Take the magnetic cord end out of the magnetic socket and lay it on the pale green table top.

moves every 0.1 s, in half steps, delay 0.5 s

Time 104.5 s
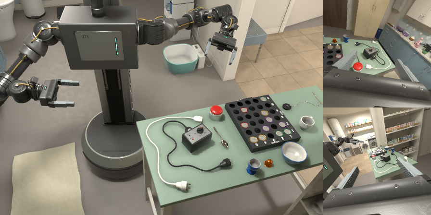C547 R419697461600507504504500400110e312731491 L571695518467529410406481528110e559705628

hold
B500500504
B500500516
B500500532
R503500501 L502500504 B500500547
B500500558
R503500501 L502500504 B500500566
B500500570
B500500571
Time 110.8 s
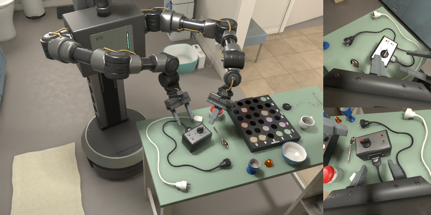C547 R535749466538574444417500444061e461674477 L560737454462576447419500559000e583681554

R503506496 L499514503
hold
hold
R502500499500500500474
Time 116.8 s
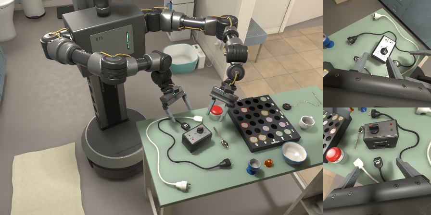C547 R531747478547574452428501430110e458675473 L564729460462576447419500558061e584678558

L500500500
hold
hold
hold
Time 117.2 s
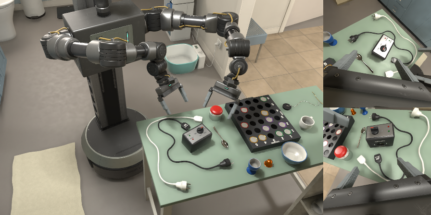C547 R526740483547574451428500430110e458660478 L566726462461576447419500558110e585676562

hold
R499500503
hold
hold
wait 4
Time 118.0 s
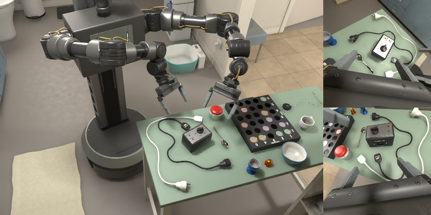C547 R526740483547574452428500431110e458659479 L566727462461576447419500558110e585676562

hold
hold
hold
hold
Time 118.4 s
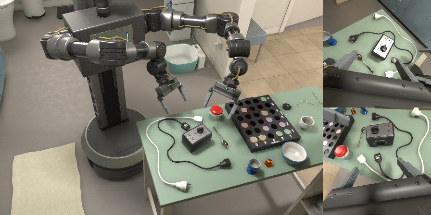C547 R526740484547574452428500431110e458659479 L566727462461576447419500558110e585676562

hold
hold
hold
hold
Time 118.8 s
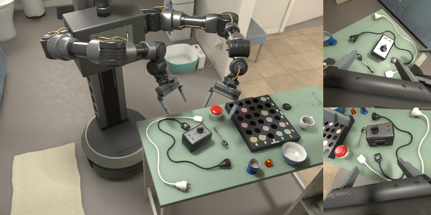C547 R526740484547574452428500431110e458659479 L566727462461576447419500558110e585676562

done
